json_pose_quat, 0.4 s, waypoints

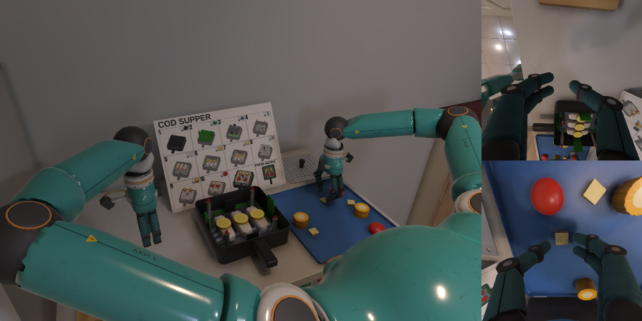R 520 -282 44, 0 1 -100, -100 1 0, 34, tips 0 -26 145, 12 25 146, -12 25 147. L 466 306 164, 0 -1 -100, 100 -8 0, 24, tips 0 20 145, 12 -20 147, -12 -20 146. Base. Camera -142 393 712, 75 -40 -52, -47 -88 0
{"right": {"position": [0.520, -0.282, 0.044], "rotation": [0.002, -0.704, 0.710, 0.002], "gripper": 0.034, "thumb": [0.000, -0.026, 0.145], "index": [0.012, 0.025, 0.146], "middle": [-0.012, 0.025, 0.147]}, "left": {"position": [0.466, 0.306, 0.164], "rotation": [0.001, 0.734, 0.679, -0.003], "gripper": 0.024, "thumb": [0.000, 0.020, 0.145], "index": [0.012, -0.020, 0.147], "middle": [-0.012, -0.020, 0.146]}, "base": [0.000, 0.000, 0.000]}

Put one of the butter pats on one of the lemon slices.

{"right": {"position": [0.520, -0.283, 0.020], "rotation": [0.001, -0.707, 0.707, 0.002], "middle": [-0.012, 0.025, 0.146]}, "left": {"position": [0.466, 0.305, 0.164], "thumb": [0.000, 0.021, 0.145], "middle": [-0.012, -0.019, 0.146]}}
